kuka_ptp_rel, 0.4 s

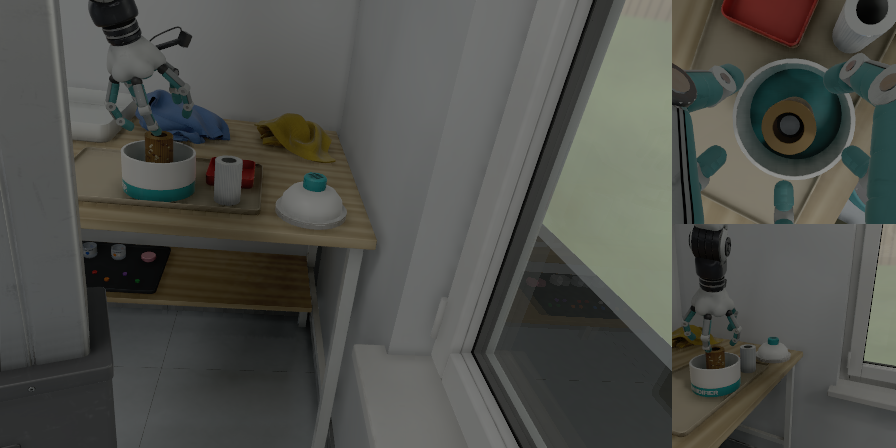R joints 25 63 108 -117 18 -38, 494 -272 169, 15 -37 -92, -61 70 -38, 99, tips 0 -58 147, 54 -18 146, 34 46 146, -34 46 146, -55 -18 146. Torso joints 981. Base. Camera -506 -140 454, 78 -44 -44, -43 -89 15

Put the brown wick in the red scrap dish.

PTP_REL {A1 -0.08, A2 3.70, A3 -2.78, A4 -2.36, A5 0.45, A6 2.56}
GRIP(84.2)
SET_thumb({thumb_x 0.0, thumb_y 9.0, thumb_z 0.0})
SET_index({index_x -9.0, index_y 2.6, index_z 0.0})
SET_middle({middle_x -5.4, middle_y -7.4, middle_z 0.0})
SET_ring({ring_x 5.3, ring_y -7.4, ring_z 0.0})
SET_little({little_x 9.0, little_y 2.6, little_z 0.0})
